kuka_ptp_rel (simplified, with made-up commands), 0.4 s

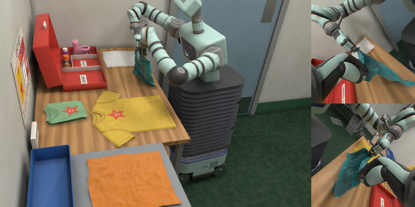R joints 97 85 -58 127 137 -70 4, 428 -133 955, 0 0 -100, 17 99 0, 0, tips 13 35 103, 17 46 105, 4 44 104. L joints 93 50 -45 114 127 -90 21, 440 10 955, -1 0 -100, 1 100 0, 0, tips 13 -35 103, 18 -48 105, 4 -47 105. Torso joints 121. Base. Camera 985 1469 1671, -34 -77 -55, -93 36 7

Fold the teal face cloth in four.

R: PTP_REL {A1 -4.52, A2 -4.25, A3 -1.66, A4 -6.39, A5 -4.05, A6 1.08, A7 -5.61}
L: PTP_REL {A1 -3.53, A2 -3.35, A3 -1.16, A4 -7.15, A5 -3.54, A6 0.23, A7 -7.27}
L: GRIP(0.5)
